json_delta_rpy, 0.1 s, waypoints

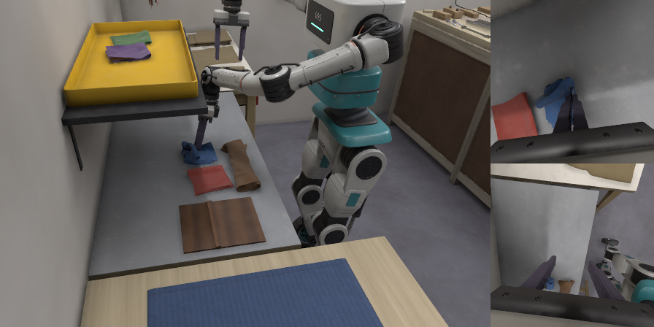R 383 -277 257, 10 10 -99, -99 2 -10, 80. L 549 -18 29, 26 7 -96, -12 -99 -10, 5. Base. Camera 657 1172 756, -19 -80 -56, -97 22 1

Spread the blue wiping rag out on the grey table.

{"right": {"position": {"x": 0.1, "y": 0.1, "z": -0.2}}, "left": {"position": {"x": -3.4, "y": 2.8, "z": 13.0}, "rotation": {"roll": 0.2, "pitch": 0.1, "yaw": 0.0}, "grip": 0.03}}
